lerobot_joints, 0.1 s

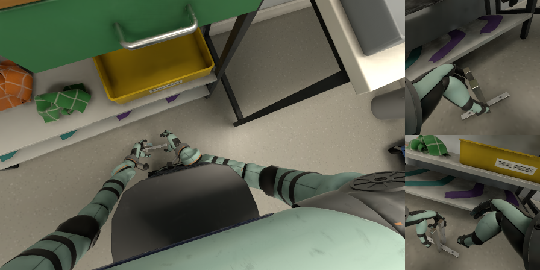R joints 24 12 -56 74 -44 -31 122, 352 52 260, 0 55 -84, 100 0 0, 54, tips 13 6 104, 18 73 105, 4 73 105. L joints 23 11 -23 39 -13 14 52, 351 155 136, -4 -43 -90, -100 -5 7, 45, tips 13 0 104, 13 -79 105, 5 -37 62. Torso joints 6. Base. Head -15 55. Camera 308 -18 1011, 5 -15 -99, -22 -97 13
{"right_j1.pos": 24.4, "right_j2.pos": 11.9, "right_j3.pos": -55.7, "right_j4.pos": 73.9, "right_j5.pos": -44.4, "right_j6.pos": -30.5, "right_j7.pos": 122.4, "right_grip.pos": 67, "right_thumb_x.pos": 12.5, "right_thumb_y.pos": 6.2, "right_thumb_z.pos": 104.4, "right_index_x.pos": 17.7, "right_index_y.pos": 73.2, "right_index_z.pos": 105.5, "right_middle_x.pos": 3.7, "right_middle_y.pos": 73.1, "right_middle_z.pos": 105.3, "left_j1.pos": 23.5, "left_j2.pos": 10.8, "left_j3.pos": -23.0, "left_j4.pos": 39.2, "left_j5.pos": -13.4, "left_j6.pos": 14.0, "left_j7.pos": 51.7, "left_grip.pos": 56, "left_thumb_x.pos": 12.9, "left_thumb_y.pos": 0.3, "left_thumb_z.pos": 104.2, "left_index_x.pos": 12.5, "left_index_y.pos": -78.5, "left_index_z.pos": 105.2, "left_middle_x.pos": 5.2, "left_middle_y.pos": -36.7, "left_middle_z.pos": 62.1, "t1.pos": 5.8, "forward.pos": 0.0, "left.pos": 0.0, "turn_left.pos": 0.0, "pan.pos": -15.1, "tilt.pos": 55.0}

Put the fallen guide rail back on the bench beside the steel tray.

{"right_j1.pos": 24.4, "right_j2.pos": 12.0, "right_j3.pos": -55.7, "right_j4.pos": 74.0, "right_j5.pos": -44.2, "right_j6.pos": -30.6, "right_j7.pos": 122.3, "right_grip.pos": 68, "right_thumb_x.pos": 12.6, "right_thumb_y.pos": 5.9, "right_thumb_z.pos": 104.4, "right_index_x.pos": 17.7, "right_index_y.pos": 73.5, "right_index_z.pos": 105.5, "right_middle_x.pos": 3.7, "right_middle_y.pos": 73.2, "right_middle_z.pos": 105.3, "left_j1.pos": 25.0, "left_j2.pos": 9.9, "left_j3.pos": -22.2, "left_j4.pos": 35.5, "left_j5.pos": -13.8, "left_j6.pos": 16.2, "left_j7.pos": 50.4, "left_grip.pos": 55, "left_thumb_x.pos": 12.9, "left_thumb_y.pos": -0.6, "left_thumb_z.pos": 104.2, "left_index_x.pos": 12.5, "left_index_y.pos": -77.7, "left_index_z.pos": 105.2, "left_middle_x.pos": 5.2, "left_middle_y.pos": -36.6, "left_middle_z.pos": 62.8, "t1.pos": 5.7, "forward.pos": 0.0, "left.pos": -0.1, "turn_left.pos": 0.0, "pan.pos": -15.0, "tilt.pos": 55.0}
